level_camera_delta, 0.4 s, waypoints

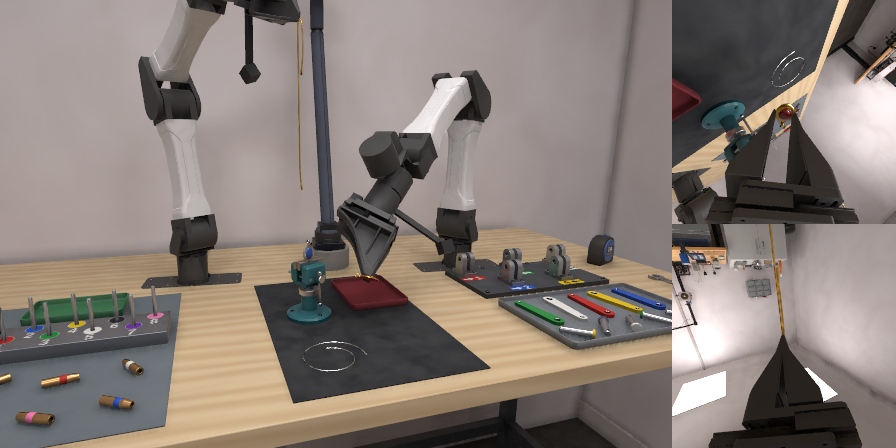R -56 -150 626, 66 21 -72, 72 10 69, 0. L 54 218 655, -50 63 -59, 2 -68 -74, 20. Camera 1132, 0 21 98, 100 0 0

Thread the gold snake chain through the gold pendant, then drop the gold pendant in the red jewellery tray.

R500500500 L465460480458513506497
